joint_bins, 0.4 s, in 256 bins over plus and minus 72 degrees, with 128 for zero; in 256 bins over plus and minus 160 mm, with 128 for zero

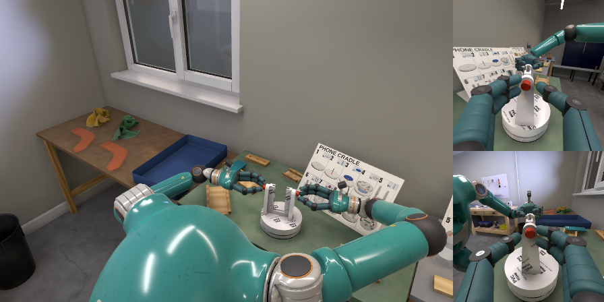R joints 117 64 -111 79 25 76 146, 525 -72 162, -30 95 0, 95 30 0, 23, tips 0 -20 145, 12 20 147, -12 20 146. L joints 40 53 -7 122 -64 37 -143, 481 80 168, 30 -96 0, -96 -30 1, 23, tips 0 21 146, 12 -19 146, -12 -20 147. Torso joints 327. Base. Camera -294 -351 855, 69 51 -52, 59 -81 -2

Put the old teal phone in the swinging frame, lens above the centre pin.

127 129 128 125 127 132 129 47 128 128 128 128 128 128 128 128 128 126 135 136 124 136 138 130 102 128 141 128 128 114 128 128 114 128 128 128 128 128
